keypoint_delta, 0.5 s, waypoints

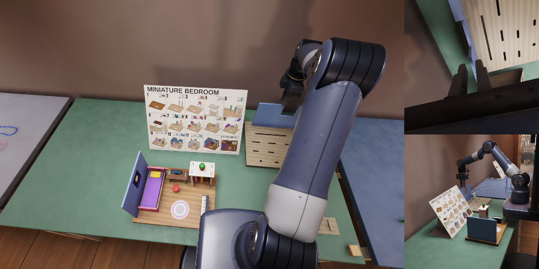R 349 582 580, 0 100 0, -9 0 -100, 17. Base. Head 5 55. Camera 787, 0 82 57, 100 0 0

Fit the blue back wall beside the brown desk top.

R500543500500501500500501500 B500500500
